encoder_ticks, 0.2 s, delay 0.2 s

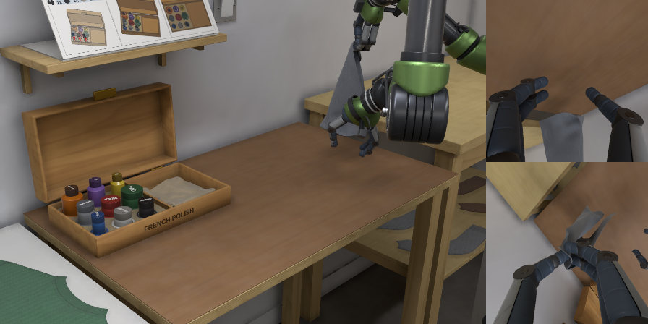R joints -32 -2 130 -48 -84 -133, 488 -110 1167, 36 -11 -93, -81 45 -37, 0, tips 0 -4 141, 12 4 143, -12 8 145. L joints -51 -22 111 -54 -75 -72, 368 43 952, 39 -18 -90, 73 66 19, 57, tips 0 38 146, 12 -36 146, -12 -36 147. Torso joints 802. Base. Camera -577 1216 1527, 70 -60 -39, -65 -76 1
1687,2020,3530,1506,1087,530,0,0,-4,141,12,4,143,-12,8,145,1464,1797,3315,1433,1199,1232,57,0,38,146,12,-36,146,-12,-36,147,802,0,0,2048

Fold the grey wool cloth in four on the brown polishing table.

1670,2042,3505,1452,1036,575,0,0,14,130,12,-10,136,-12,-11,135,1338,1829,3268,1373,1058,1512,56,0,37,146,12,-35,146,-12,-36,147,802,0,0,2048
